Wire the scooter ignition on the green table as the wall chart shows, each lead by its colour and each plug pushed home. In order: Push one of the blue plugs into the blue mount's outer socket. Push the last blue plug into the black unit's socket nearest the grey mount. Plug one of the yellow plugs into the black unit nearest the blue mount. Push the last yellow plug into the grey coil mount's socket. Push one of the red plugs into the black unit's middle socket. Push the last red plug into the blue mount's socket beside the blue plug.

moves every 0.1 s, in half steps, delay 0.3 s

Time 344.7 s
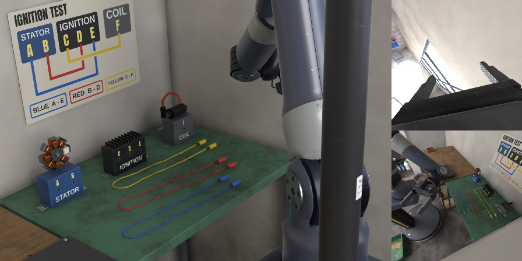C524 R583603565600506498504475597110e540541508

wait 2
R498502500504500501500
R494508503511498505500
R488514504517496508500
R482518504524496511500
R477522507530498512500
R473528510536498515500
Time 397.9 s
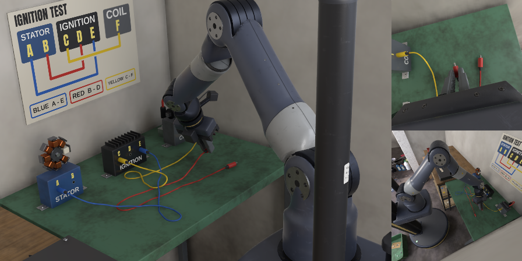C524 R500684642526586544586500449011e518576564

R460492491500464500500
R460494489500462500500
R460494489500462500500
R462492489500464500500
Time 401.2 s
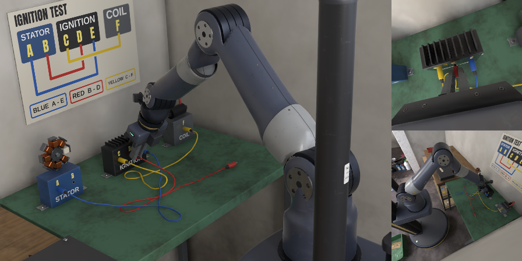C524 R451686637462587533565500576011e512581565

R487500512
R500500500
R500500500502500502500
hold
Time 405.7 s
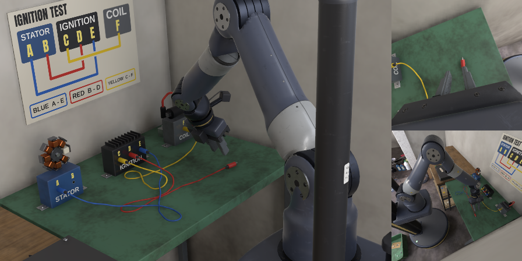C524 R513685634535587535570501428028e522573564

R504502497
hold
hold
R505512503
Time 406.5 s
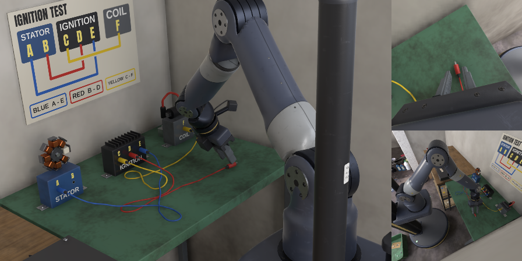C524 R516691634539586531561501421028e521577567

hold
hold
R502498498500502500472
hold
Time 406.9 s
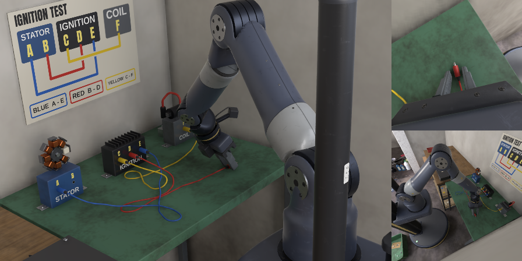C524 R517695635540586531561500421028e520579569

hold
hold
hold
hold
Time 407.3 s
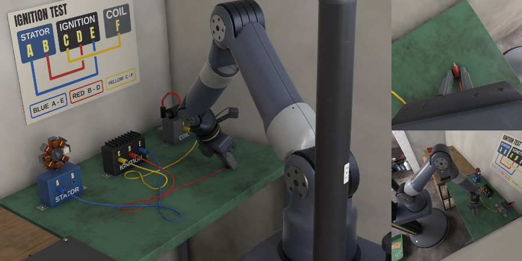C524 R517695635540586531561500420016e520579569

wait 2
R492486497500492502500
R481472493500484502500
R466460484500476500500
R451458480500470500500
R440464476500466500500
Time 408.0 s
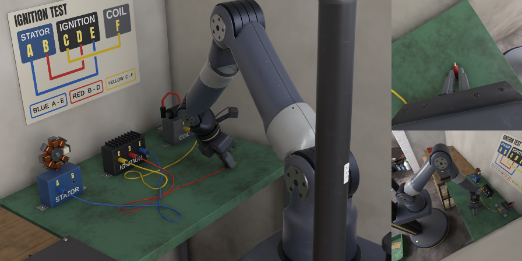C524 R516693634538586532564501423011e520577567

R438472472500464500500
R433482471500462500500
R431490471500462500500
R429496469500462500500
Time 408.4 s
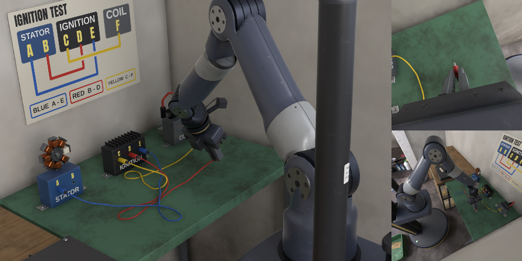C524 R506686631532586539578500437011e519572561

R431498467500462500500
R429498467500464502500
R429498467500464502500
R431498467500462500500
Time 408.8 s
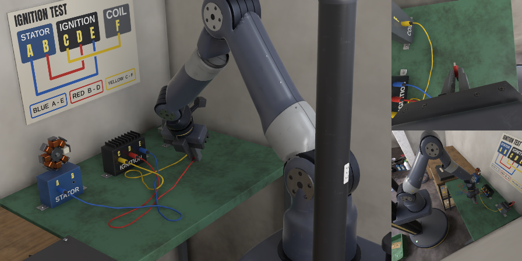C524 R491683625520586547592500461011e516569554

R431498467500462500500
R431498467500464502500
R429498465500464502500
R429498465500462500500
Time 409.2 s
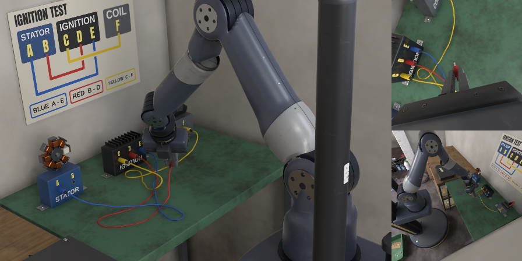C524 R475683618506586550599500489011e512569549

R429498465500462500500
R431498465500464500500
R431498465500464500500
R431498465500462502500
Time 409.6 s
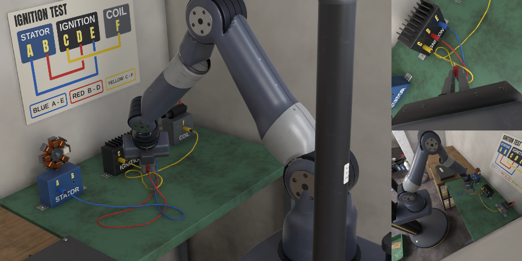C524 R458683610490586550598500520011e507569545

R431498465500462502500
R429498467500464500500
R429502469500464500500
R432504477500464500500
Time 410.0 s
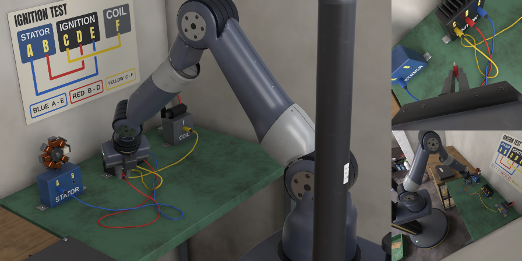C524 R442683602477586545589500546011e503571543

R436506489500468502500
R449508499498476502500
R464506503498482500500
R484502504
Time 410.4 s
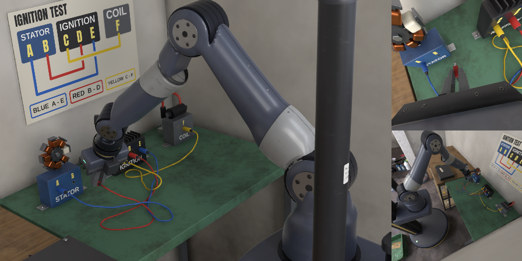C524 R428684597467586539575499566011e499574542

hold
hold
hold
R500498502
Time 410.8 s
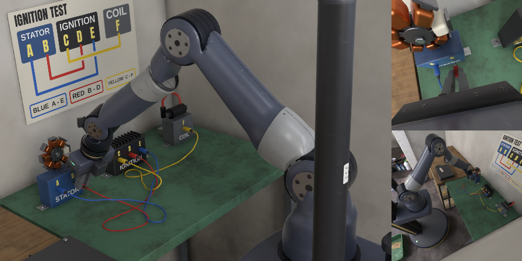C524 R420685597462587533566500575011e496578544

R499498504502500502500
R497498505
R495498505500500500500
R493498507
